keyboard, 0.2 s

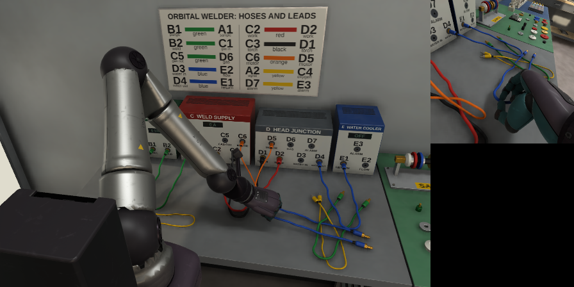R 117 723 783, 7 91 40, 99 0 -17, 0, tips 18 35 106, 19 51 108, 7 44 65, -10 42 58, -21 41 52. Base. Camera 761, -3 53 85, 100 5 0

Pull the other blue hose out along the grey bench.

> a3 middle 0 0 1
